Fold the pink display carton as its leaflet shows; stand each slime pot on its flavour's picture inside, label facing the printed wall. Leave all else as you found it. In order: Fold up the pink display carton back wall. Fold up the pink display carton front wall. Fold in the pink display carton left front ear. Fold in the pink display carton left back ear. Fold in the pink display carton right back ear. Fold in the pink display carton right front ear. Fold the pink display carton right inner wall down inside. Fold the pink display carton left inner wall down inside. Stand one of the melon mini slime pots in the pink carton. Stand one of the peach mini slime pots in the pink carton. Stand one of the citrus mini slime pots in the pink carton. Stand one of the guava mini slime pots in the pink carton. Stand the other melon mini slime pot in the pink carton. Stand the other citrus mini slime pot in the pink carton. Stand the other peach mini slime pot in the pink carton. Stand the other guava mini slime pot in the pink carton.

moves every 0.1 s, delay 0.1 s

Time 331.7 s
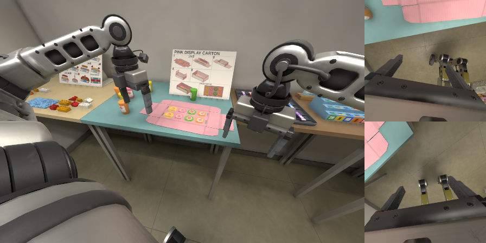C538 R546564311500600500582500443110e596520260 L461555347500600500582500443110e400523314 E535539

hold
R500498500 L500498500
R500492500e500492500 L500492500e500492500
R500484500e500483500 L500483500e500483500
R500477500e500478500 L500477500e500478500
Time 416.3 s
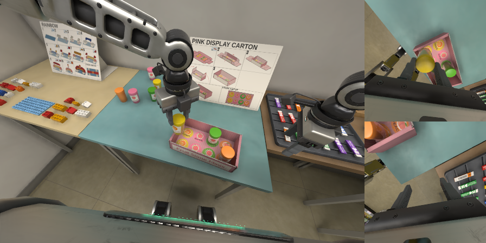C552 R588589302500600500552500586073e630523245 L500578318499600499585501553046e436493310 E506552

L503499498
hold
hold
L500509500500499500500
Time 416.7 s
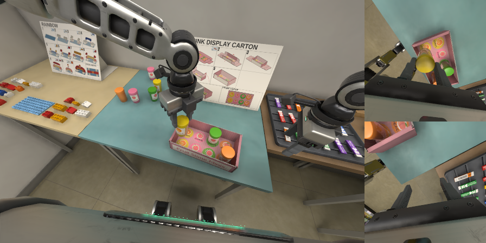C552 R588589302500600500552500586073e630523245 L501578317500600499584500555046e436493310 E506552

L500519500500497500500
L500529500500495500500
L500536500500494500500
L500535500500493500500
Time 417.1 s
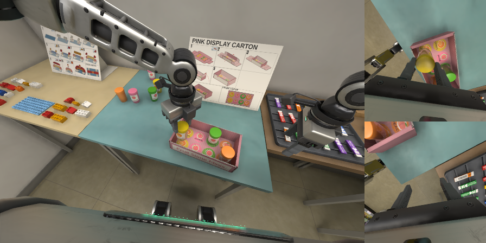C552 R588589302500600500552500586073e630523245 L501588317500600499580501559046e438497312 E506552

L500529500500493500500e511512505
L500520500500495500500
L500512500501497500500
L500506500
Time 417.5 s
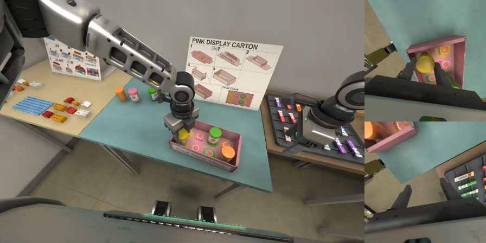C552 R588589302500600500552500586073e630523245 L501600317500600500575500567046e442503315 E506552

L500503499500499500507
hold
hold
hold
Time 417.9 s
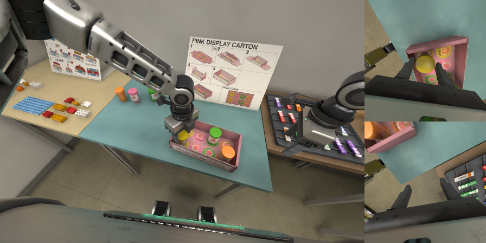C552 R588589302500600500552500586073e630523245 L501601317500600500574500567053e443503315 E506552

L499498500
L499490500
L499483499
L496481493
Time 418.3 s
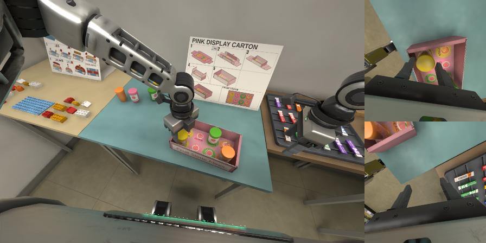C552 R588589302500600500552500586073e630523245 L501598317500600500574500567053e442502315 E506552

L491482487500500500507
L484483478
L480484472500500500510
L479485469e483481488
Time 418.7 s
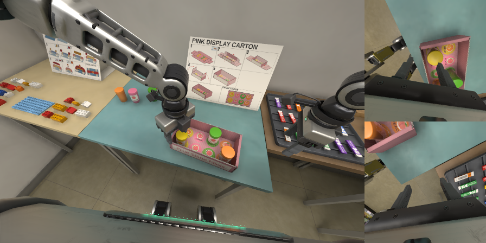C552 R588589302500600500552500586073e630523245 L494589308500600500574500567068e434494311 E506552

L479486470500500500504e484482488
L482489475e486487490
L487492482
L494496491499500501500
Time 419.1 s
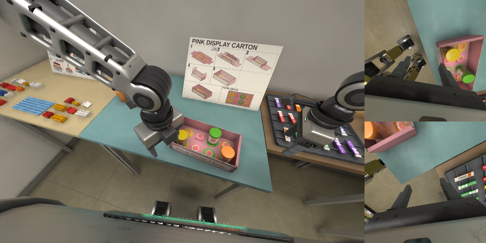C552 R588589302500600500552500586073e630523245 L487585297500600500574499567072e429489307 E506552

hold
L500500500
hold
B501500500
B506500500
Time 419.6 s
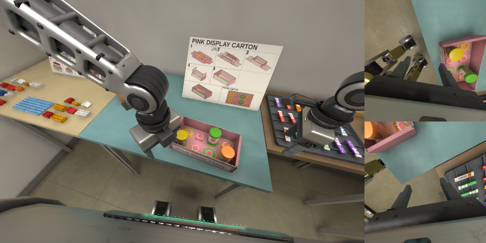C552 R588589302500600500552500586073e630523245 L486584296500600500574501567072e428488306 E506552

B514500500
B515500500
B508500500
hold
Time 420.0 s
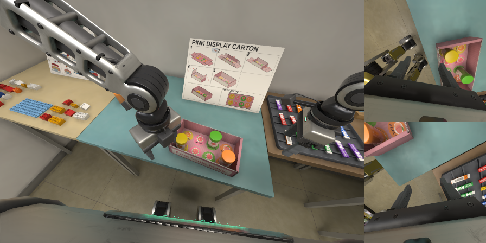C552 R588589302500600500552500586073e630523244 L486584296500600499574501567072e428488306 E506552

hold
hold
hold
hold
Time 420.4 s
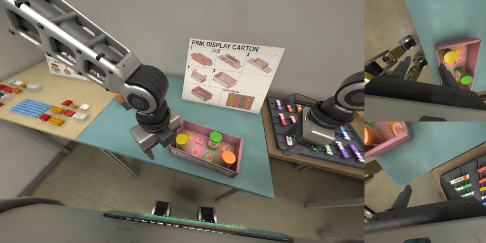C552 R588589302500600500552500586073e630523245 L486584296500600499574501567072e428488306 E506552

L499500501500501500500
L494501510500504500500
L487502521500509500500
L481503531500516500500
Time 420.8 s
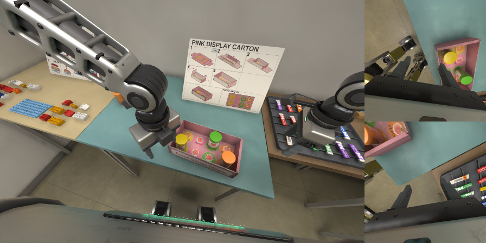C552 R588589302500600500552500586073e630523245 L485584298500600500576501565072e426489306 E506552

L477504538500522500500e468518496
L474504541500524500500e467525496
L474504542500525500500e469527496
L474504542500525500500e476525496
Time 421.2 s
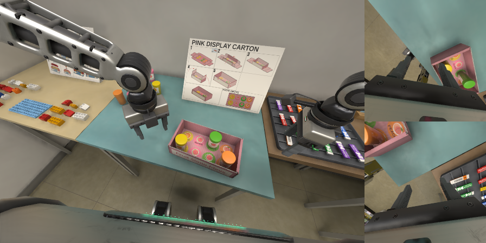C552 R588589302500600500552500586073e630523245 L475586314500600499592500540072e412497304 E506552

L474505543501525500500
L475504542501525500500
L475504542500524500500
L475504542500524500500
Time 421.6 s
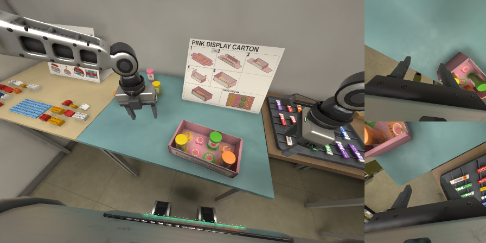C552 R588589302500600500552500586073e630523245 L464588333500600500600500503072e404506302 E506552

L475504542501525500500
L475504542501525500500
L474504542501525500500e507508507
L475504543501525500500
